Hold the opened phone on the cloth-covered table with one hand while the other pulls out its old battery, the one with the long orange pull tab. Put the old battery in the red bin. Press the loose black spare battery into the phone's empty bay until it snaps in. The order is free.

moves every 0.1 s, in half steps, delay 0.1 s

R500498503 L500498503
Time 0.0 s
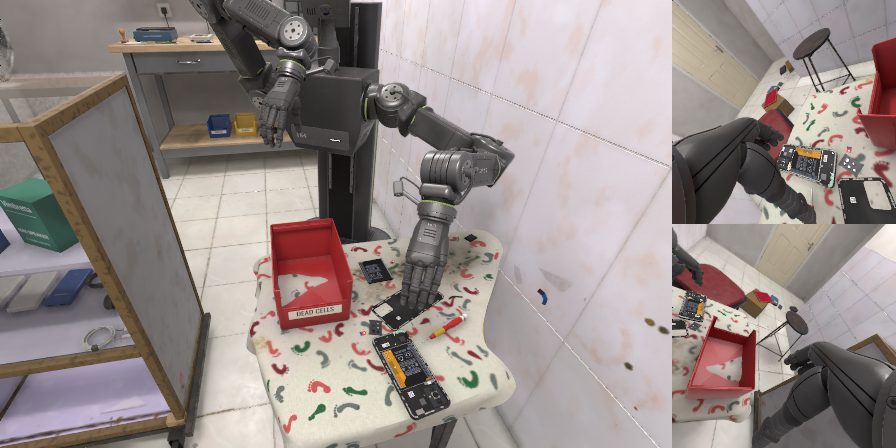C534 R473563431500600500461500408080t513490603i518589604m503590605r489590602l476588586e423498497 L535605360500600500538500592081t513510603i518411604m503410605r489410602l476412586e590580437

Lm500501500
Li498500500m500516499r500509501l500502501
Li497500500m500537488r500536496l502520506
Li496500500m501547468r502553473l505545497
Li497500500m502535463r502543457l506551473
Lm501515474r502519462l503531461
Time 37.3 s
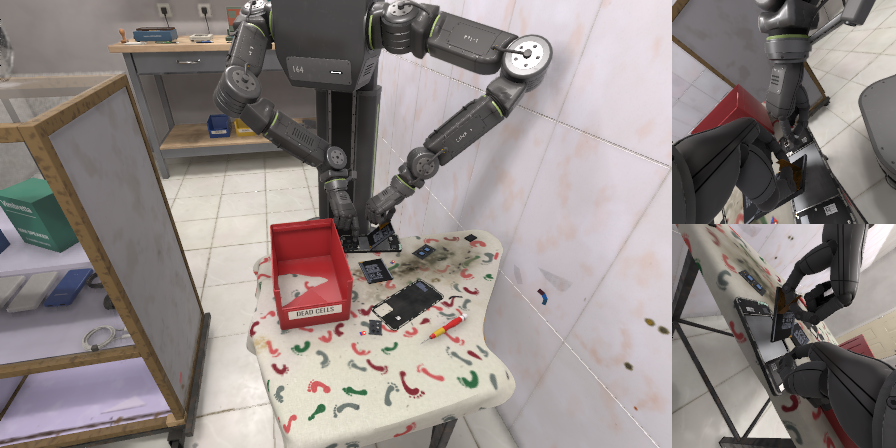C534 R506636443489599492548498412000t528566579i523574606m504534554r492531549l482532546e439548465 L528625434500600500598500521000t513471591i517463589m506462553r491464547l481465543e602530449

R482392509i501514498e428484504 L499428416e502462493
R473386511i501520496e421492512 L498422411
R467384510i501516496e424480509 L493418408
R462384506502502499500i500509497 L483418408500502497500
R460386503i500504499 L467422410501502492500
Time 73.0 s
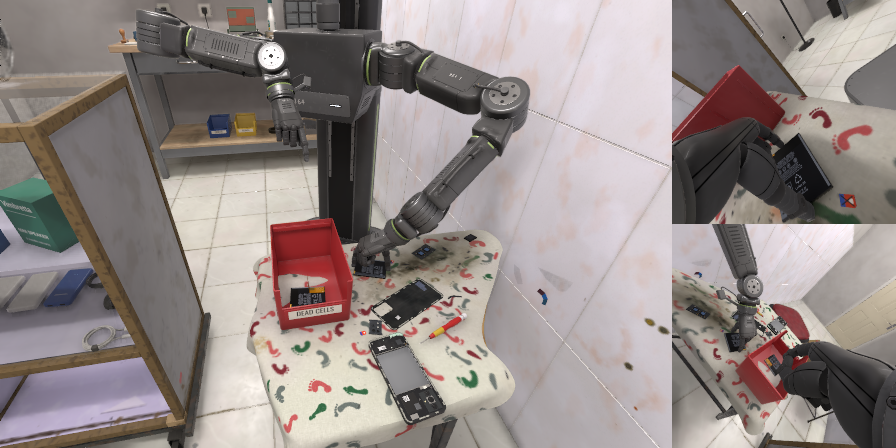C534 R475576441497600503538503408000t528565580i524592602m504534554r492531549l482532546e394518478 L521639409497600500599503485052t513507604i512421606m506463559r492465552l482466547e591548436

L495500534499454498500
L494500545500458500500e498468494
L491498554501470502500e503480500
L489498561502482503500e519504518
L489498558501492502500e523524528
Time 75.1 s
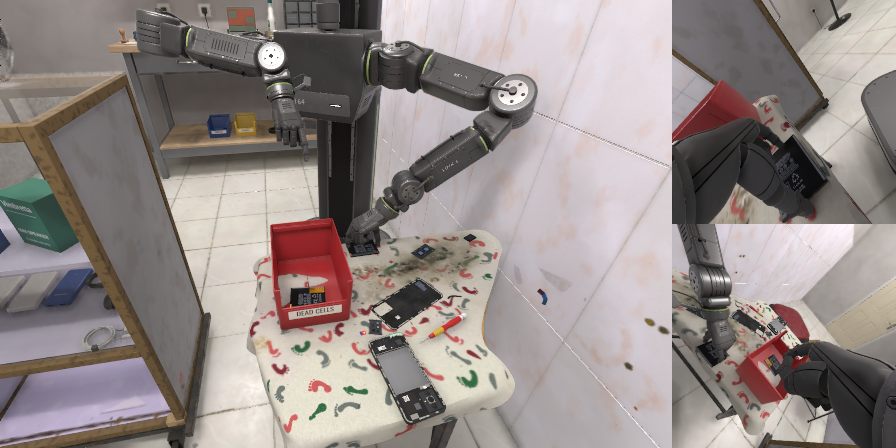C534 R475576441497600503538503408000t528565580i524592602m504534554r492531549l482532546e394518478 L518638431497600499599503513048t512504604i512423605m506463559r492465553l482466548e598548444

L496500518
Lr500501501
Ll500501501
Li501503501m500500501
hold
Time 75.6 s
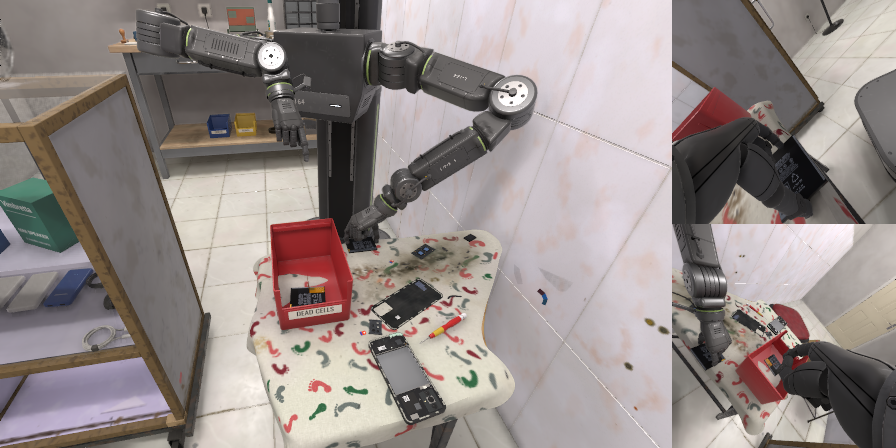C534 R475576441497600503538503408000t528565580i524592602m504534554r492531549l482532546e394518478 L517639435497600499600503509049t512504604i512423605m505463560r492466554l482467548e598549444

hold
Li501503500
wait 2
L498496501
L500494503
L498494507502498499500t500500501i500499501
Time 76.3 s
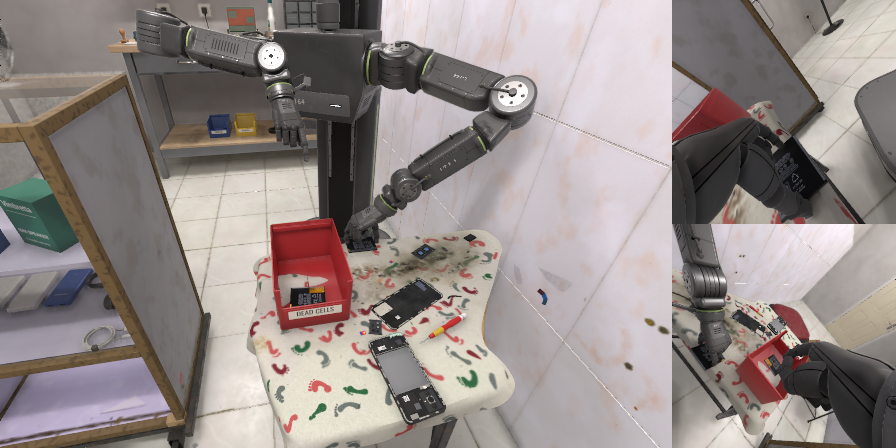C534 R475576441497600503538503408000t528565580i524592602m504534554r492531549l482532546e394518478 L517639435497600500600503509049t512504604i512423605m505463561r492467554l482467549e598549444

L497496512500494497500t501504500i500492500m500500501r500500501l500500501
L493498518500492497500t501506499i500488499
L494500519500490497500i501490498
L493500518500490497500t500503499
L494498515
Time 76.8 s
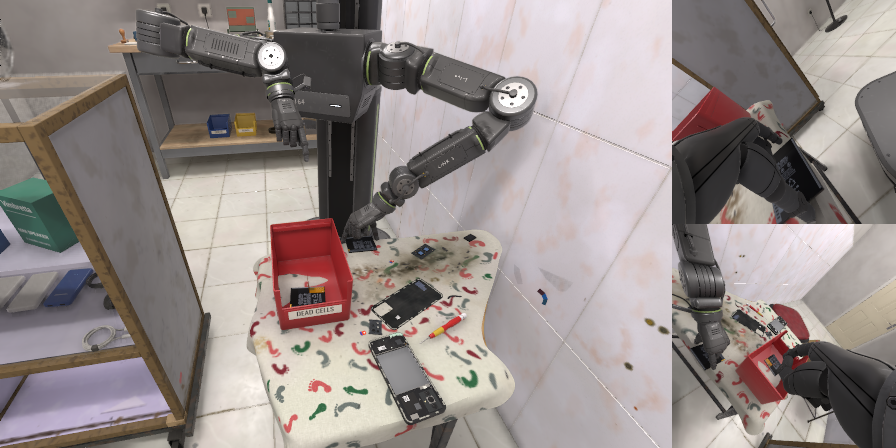C534 R475576441497600503538503408000t528565580i524592602m504534554r492531549l482532546e394518478 L517638437498600500599502512057t513508604i512414605m505463562r492467555l482467550e599550445

L496502511500494500500
L498506507
L499510506
L500510503
hold
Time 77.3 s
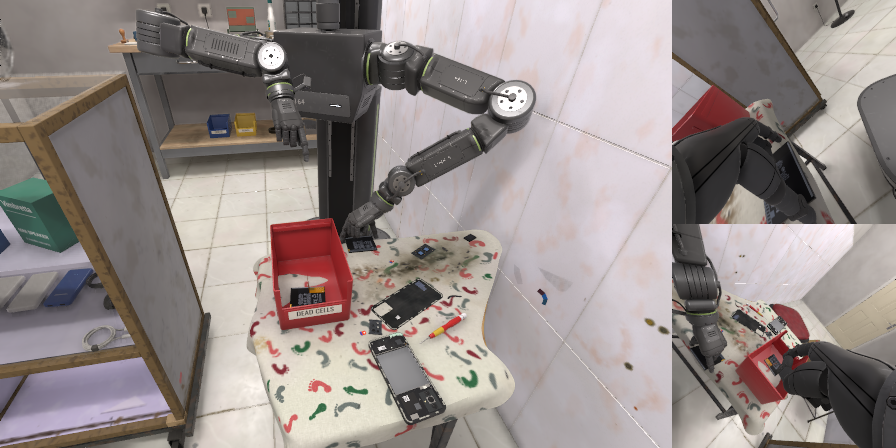C534 R475576441497600503538503408000t528565580i524592602m504534554r492531549l482532546e394518478 L516639439499600500599501517061t513511603i513411604m505463562r492467555l482467550e599552446

L500504500
hold
hold
L500500503
hold
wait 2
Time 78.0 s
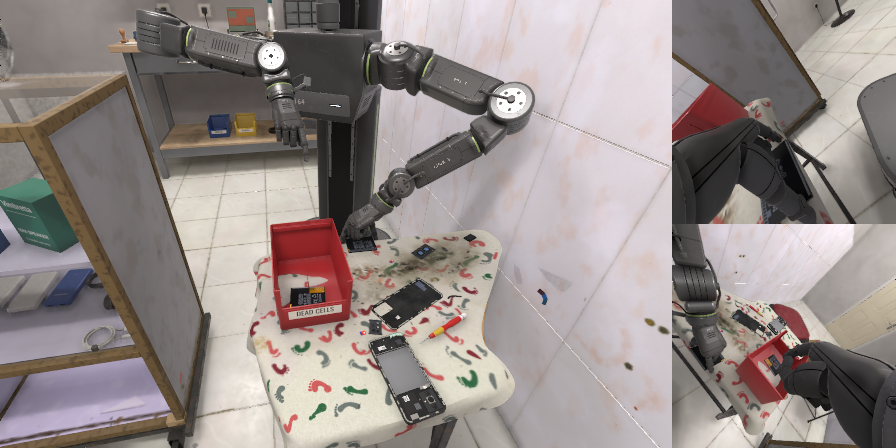C534 R475576441497600503538503408000t528565580i524592602m504534554r492531549l482532546e394518478 L516640439499600500599501517061t513511603i513411604m505463562r492467555l482467550e599552446

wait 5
L500498500t500491501i499510501
L499498498
Lt500492501i500508501
Lt500492501i500508501
Lt500483502i501518502m500500498r500499498l501499498
Lt500474501i501527501m501500497r500500497
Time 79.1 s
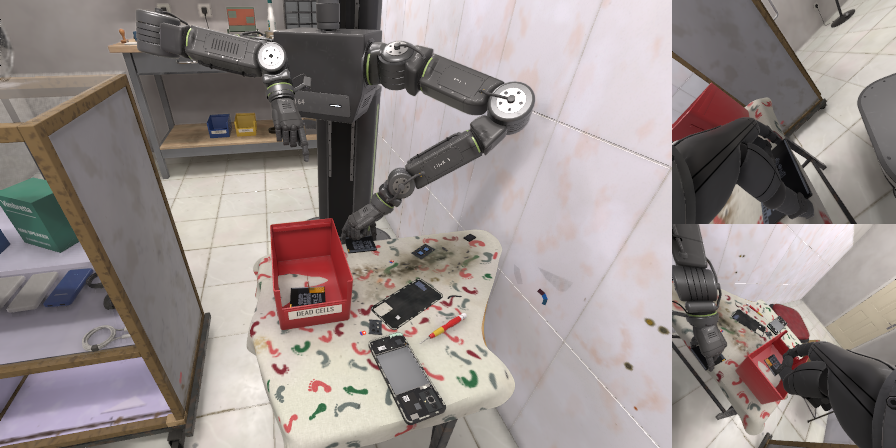C534 R475576441497600503538503408000t528565580i524592602m504534554r492531549l482532546e394518478 L516640438499600500599501517052t513505604i513417604m505463562r492466555l482467550e599552446

Lt501472500i502528500
Lm500500497r500500498l500500498
Lr500500498
Lm500500497r500500498l500500498
hold
L501496502m500500498r500500498l500499498
L501494502m500500498r500500498
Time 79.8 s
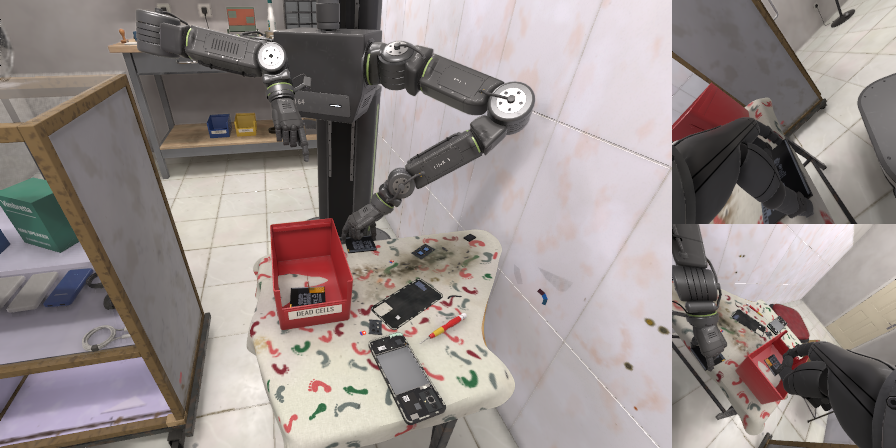C534 R475576441497600503538503408000t528565580i524592602m504534554r492531549l482532546e394518478 L516640438499600500599501517051t513504604i513419605m505463556r492466550l482466546e599552446

L500490500
L500486500m500500498r499499499l500499498
L500482493
L501480484
L504482472m500499499r500499499
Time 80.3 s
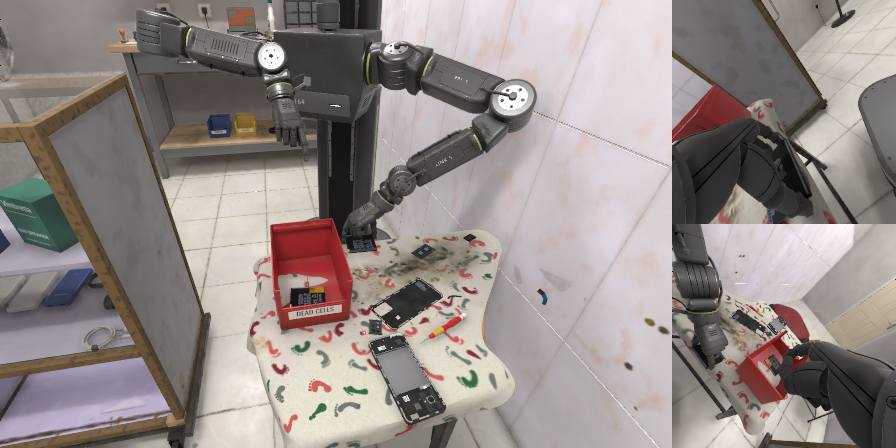C534 R475576441497600503538503408000t528565580i524592602m504534554r492531549l482532546e394518478 L516638438499600500599501517051t513504604i514419605m505463553r491466548l482465543e600551446

L506482465
L505486471
hold
hold
hold
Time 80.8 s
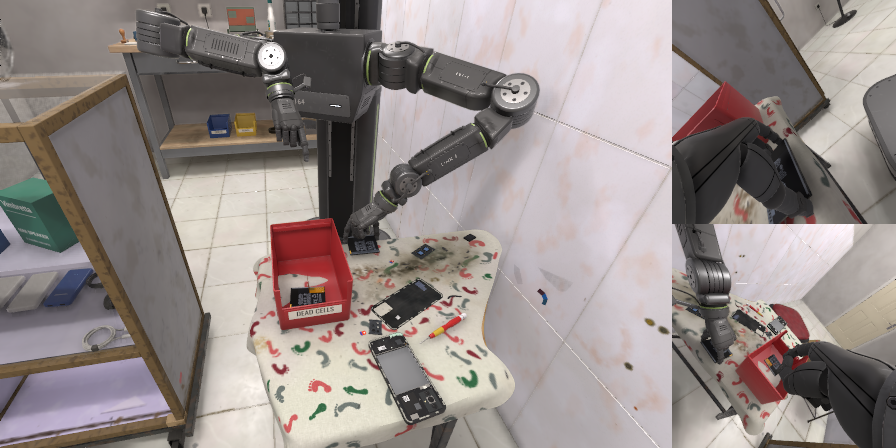C534 R475576441497600503538503408000t528565580i524592602m504534554r492531549l482532546e394518478 L517635432499600500599501517051t513504604i514419605m505462552r492465547l482465543e600548446

hold
L508488487499492498500
L518474471499482498500
L529460448499470498500
L535452433498462501500
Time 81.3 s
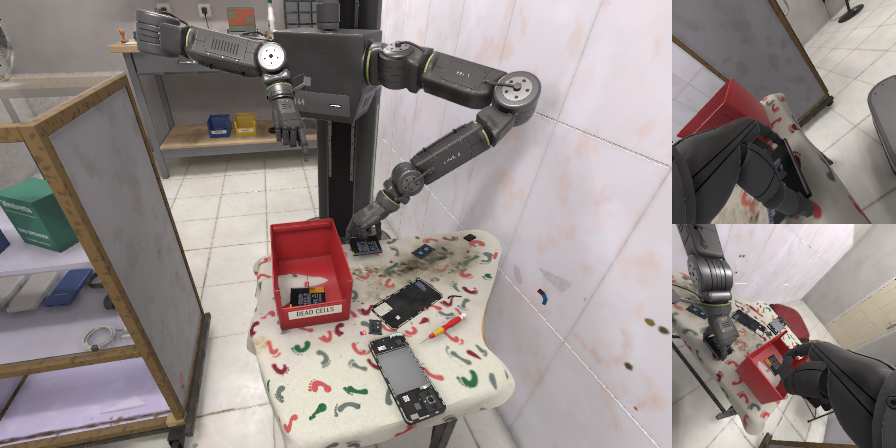C534 R475576441497600503538503408000t528565580i524592602m504534554r492531549l482532546e394518478 L518634430499600500598501521051t513504604i514419605m505462552r492465547l482465543e601547447

L535460423500454500500
L531470419498452501500
L526484418499450498500
L522490416499450498500
L518494418499450498500
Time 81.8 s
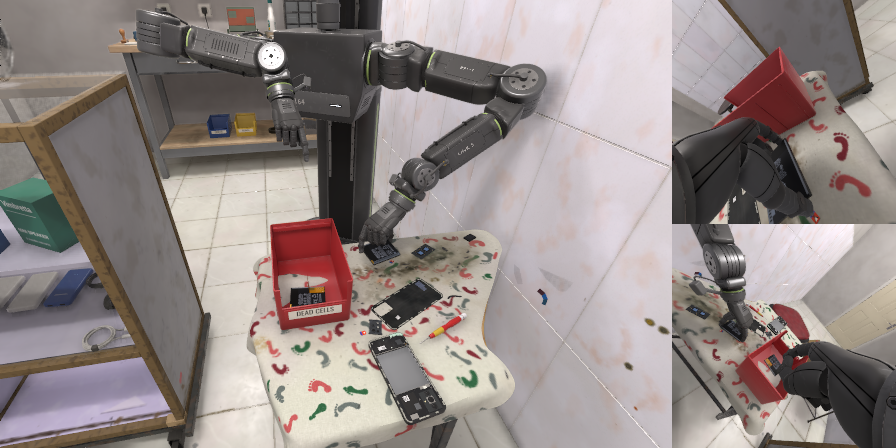C534 R475576441497600503538503408000t528565580i524592602m504534554r492531549l482532546e394518478 L525627415499600500587501549051t513504604i514419605m505462552r492465547l482465543e604544451

L518494418497450500500
L517496420497450500500e481504474
L517496420497450500500
L517496420497450500500
L517494420497450500500
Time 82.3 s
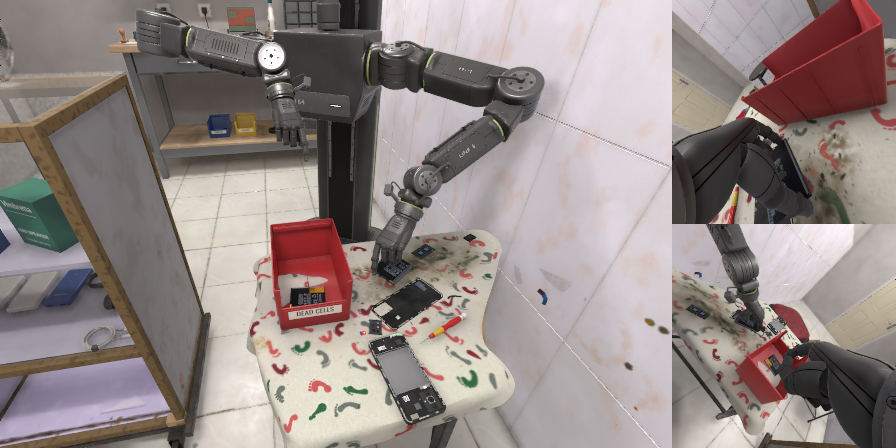C534 R475576441497600502538503408000t528565580i524592602m504534554r492531549l482532546e394518478 L529626396500600499562501578051t513504604i514419605m505462552r492465547l482465543e601545447

L518494418499450498500
L518496418500450500500
L514496416500450500500
L509498413498450501500
L499498406497450500500e444510449
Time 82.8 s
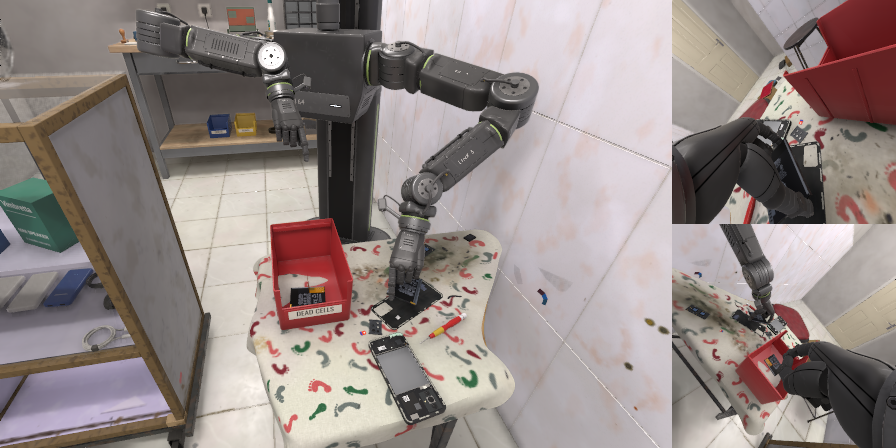C534 R475576441497600502538503408000t528565580i524592602m504534554r492531549l482532546e394518478 L533626379500600500531500595051t513504604i514419605m505462552r492465547l482465543e596547441

L488498401497450500500
L478498394497450500500
L471500392498450501500
L466502393498450501500
L466504395498452501500
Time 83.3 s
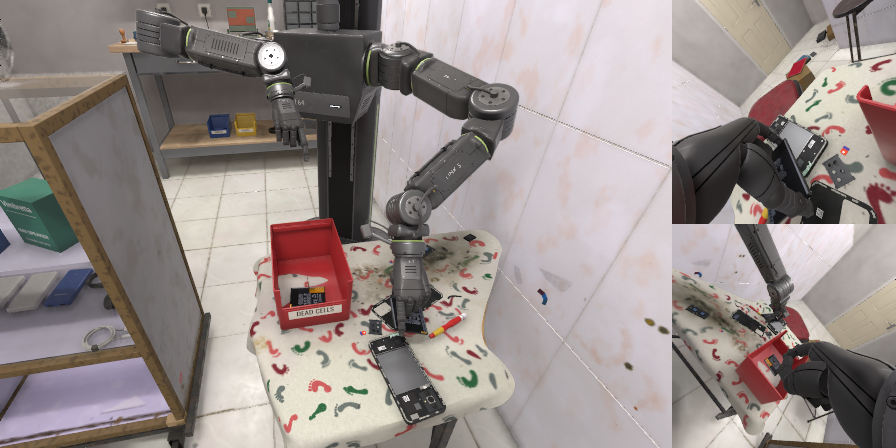C534 R475576441497600502538503408000t528565580i524592602m504534554r492531549l482532546e394518479 L530626360499600499499501600051t513504604i514419605m505462552r492465547l482465543e582550430

L472508406498458501500
L480514420498464501500
L490520440499474498500
L499524458499480498500
L500516477
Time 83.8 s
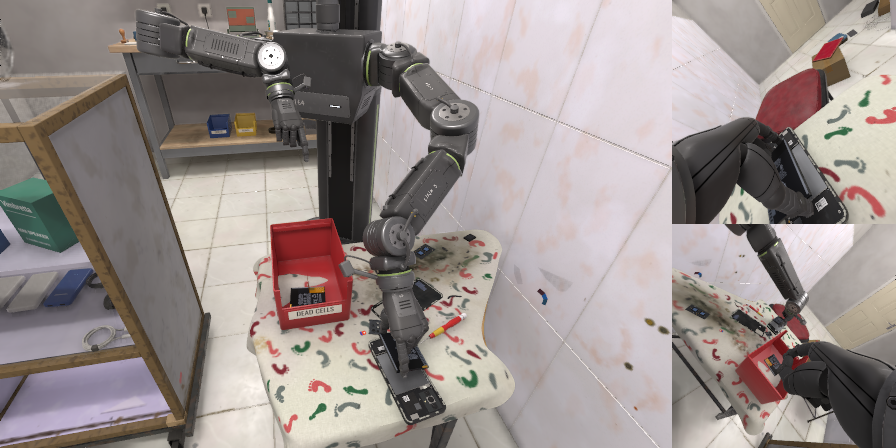C534 R475576441497600502538503408000t528565580i524592602m504534554r492531549l482532546e394518478 L526629340498600499469501595051t513504604i514419605m505462552r492465547l482465543e561556422

hold
L499502498
hold
hold
hold
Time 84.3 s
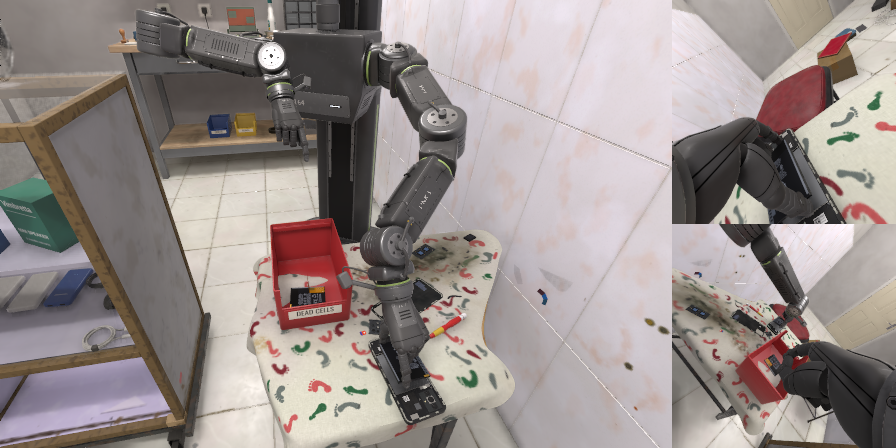C534 R475576441497600502538503408000t528565580i524592602m504534554r492531549l482532546e394518478 L526631338499600498466501594051t513504604i514419605m505462552r492465547l482465543e555558421

L500504503
L498510504
L498516504
L498518504
L500516503
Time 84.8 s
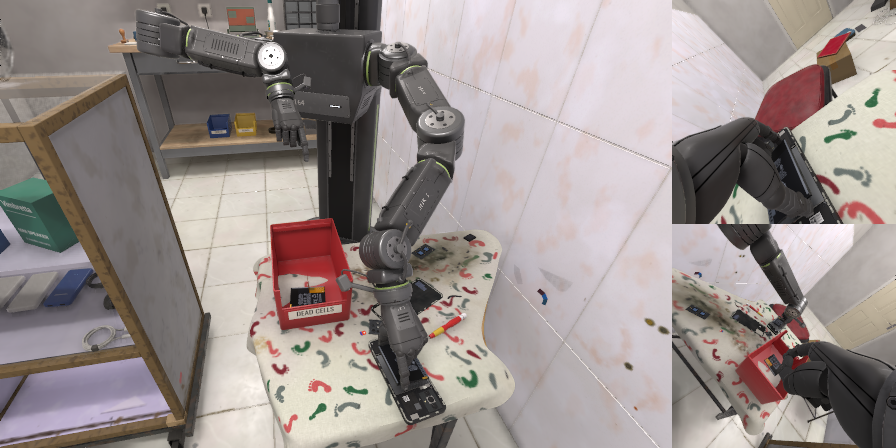C534 R475576441497600503538503408000t528565580i524592602m504534554r492531549l482532546e394518478 L525633338499600498466501594051t513504604i514419605m505462552r492465547l482465543e554559421

L500514503
L500510503
L498506501
hold
hold
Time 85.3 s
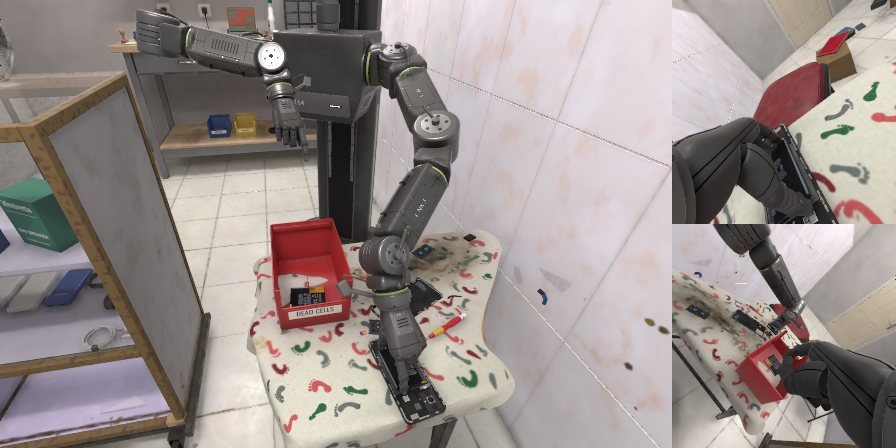C534 R475576441497600503538503408000t528565580i524592602m504534554r492531549l482532546e394518478 L525636338499600498466501594051t513504604i514419605m505462552r492465547l482465543e552561421

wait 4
L502496503
hold
hold
L500496503
hold
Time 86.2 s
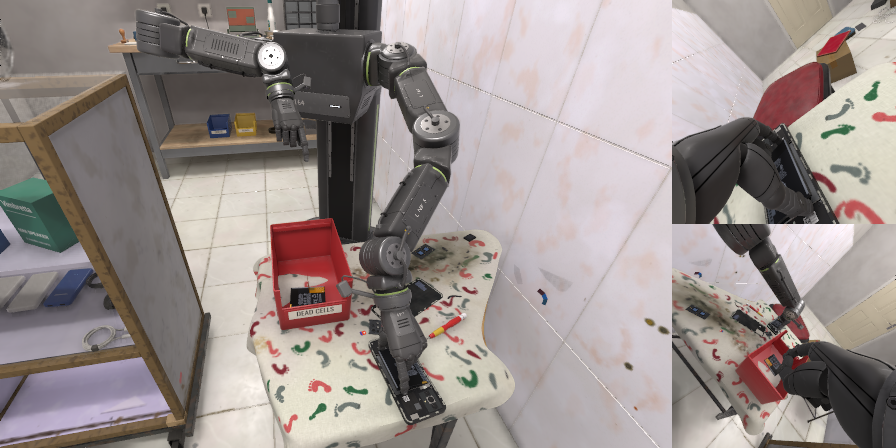C534 R475576441497600503538503408000t528565580i524592602m504534554r492531549l482532546e394518478 L526636338499600498466501594051t513504604i514419605m505462552r492465547l482465543e552561421

hold
hold
L501500504
hold
L501502504
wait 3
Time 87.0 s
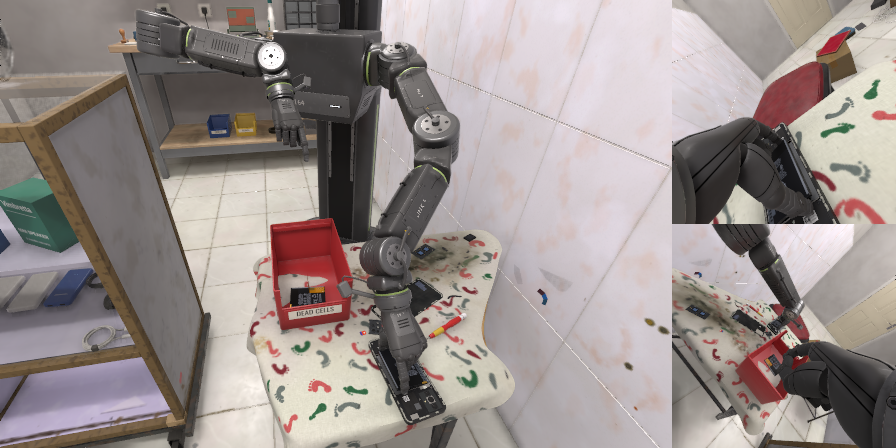C534 R475576441497600503538503408000t528565580i524592602m504534554r492531549l482532546e394518478 L526637338499600498466501594051t513504604i514419605m505462552r492465547l482465543e552562422

L500500503
Lt500479501i500521501r500499500
L500500503t500493501i500507501
Lt500501500i500499500r500501500
Lt500501500r500501500
Lt500501500i500499500
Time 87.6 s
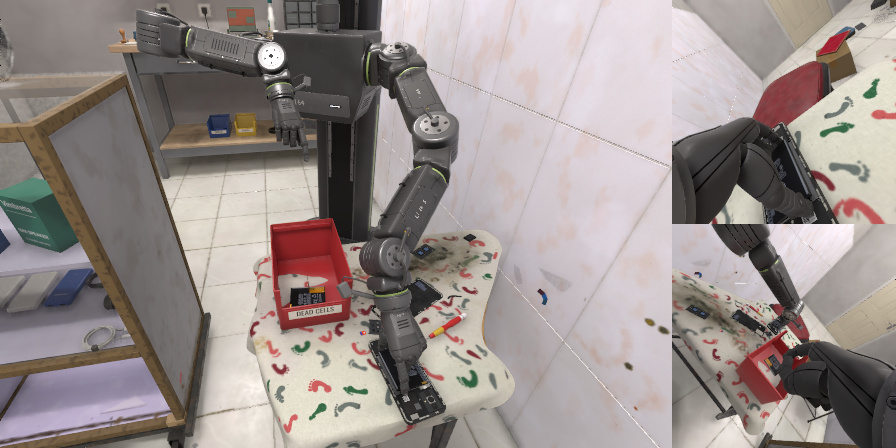C534 R475576441497600503538503408000t528565580i524592602m504534554r492531549l482532546e394518478 L526637338499600498466501594054t513506604i513417605m505462552r492465547l482465543e552562422

Lt500502500i500498500
Lt500505499i500495499m500500502r500500501l500501501
Lm500501505
Li500498500r500501505l500502504
Lt500501500m500500505r500501504l500501503
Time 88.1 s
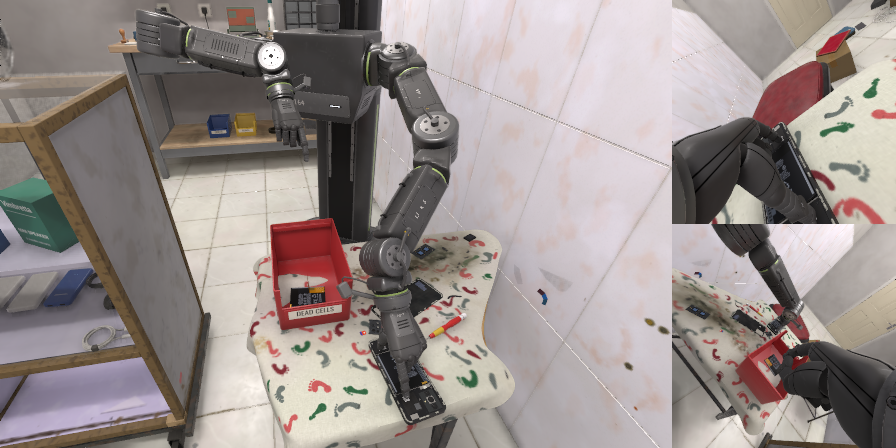C534 R475576441497600503538503408000t528565580i524592602m504534554r492531549l482532546e394518478 L526637338499600498466501594061t513510603i513412604m505463556r492465548l482466544e552562422

Lt500499501m500500505l501501505
Lr500500502
Li499501500m500501503
Lr500500502
Lt500499500m500500501r500500502l500500501
hold
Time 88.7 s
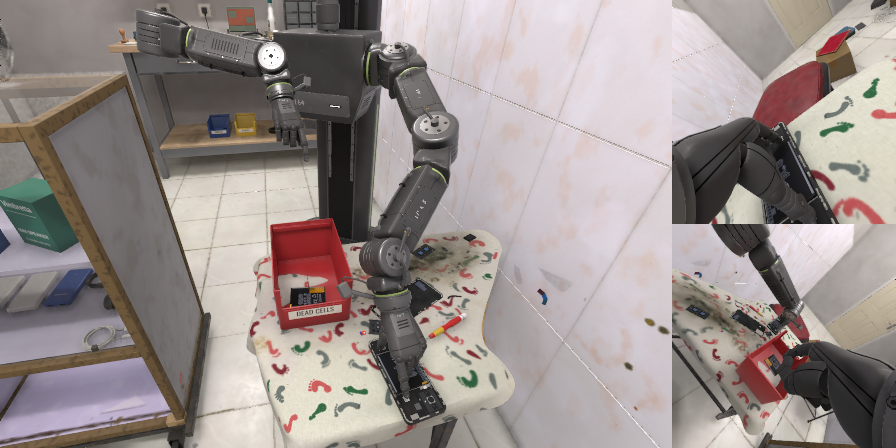C534 R475576441497600503538503408000t528565580i524592602m504534554r492531549l482532546e394518478 L526637338499600498466501594059t513510603i512413604m505464562r492466554l482467549e552562422

Lt500498500
hold
hold
hold
hold
hold
hold
hold
Lt500499500
Lt500497500
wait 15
L500496503e494494499
L504482505497502500500
L508468507493506498500t501500500
L514462509489510496500t500502501
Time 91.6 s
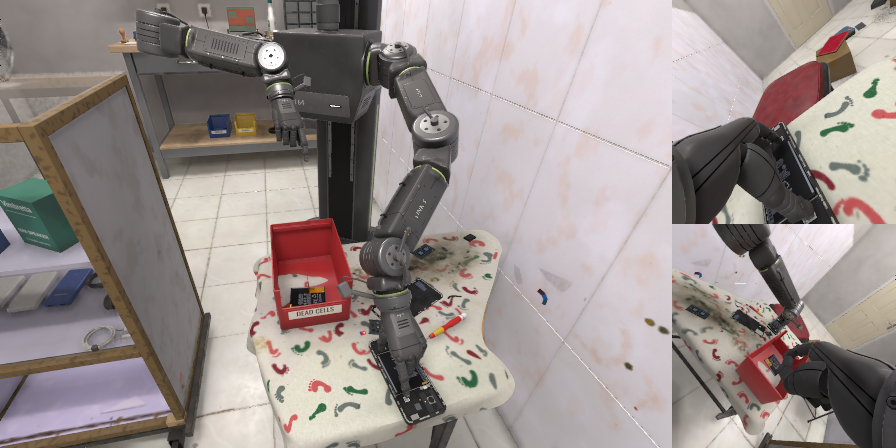C534 R475576441498600503538503408000t528565580i524592602m504534554r492531549l482532546e394518478 L526637338499600498466501594055t513506603i512413604m505463563r492466555l482467550e552561421

L520468513485514494500t500503500
L522476513484516492500t499502500
L520482513485514494500
L513488510489510496500
L506494505
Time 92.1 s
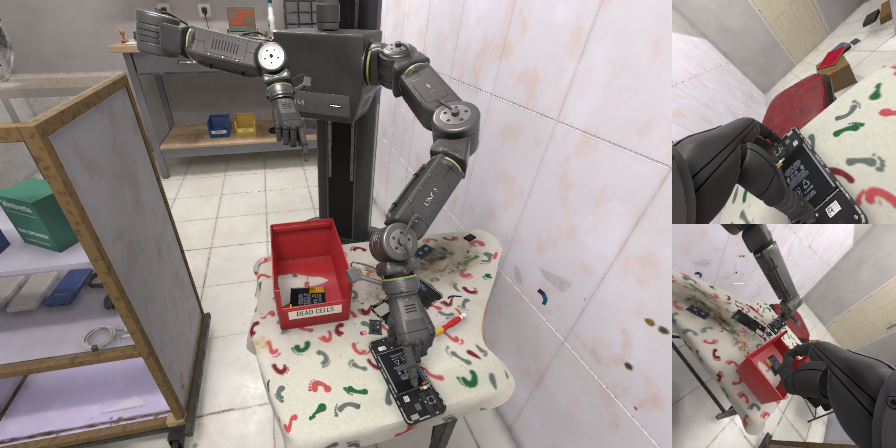C534 R475576441498600503538503408000t528565580i524592602m504534554r492531549l482532546e394518478 L530631340503599489475512596058t513508604i512413604m505463563r492466555l482467550e563557423

hold
hold
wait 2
Li500501501
Lt508499501i501497499m500500503r500500501
Lt535474499i503486494m499495521r500502509l500501503
